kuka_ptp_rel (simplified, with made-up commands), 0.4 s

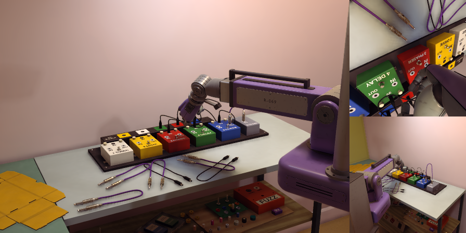R joints -1 88 27 -22 -55 -79, 668 -85 140, 37 -81 -46, 44 59 -68, 10, tips 18 28 104, 18 68 105, 6 37 87, -9 31 79, -18 32 70. Torso joints 649. Base. Camera -447 1348 797, 61 -71 -34, -76 -64 -2

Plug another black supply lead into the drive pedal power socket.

PTP_REL {A1 -0.91, A2 0.87, A3 -0.3, A4 2.28, A5 -10.36, A6 -14.19}
GRIP(9.9)
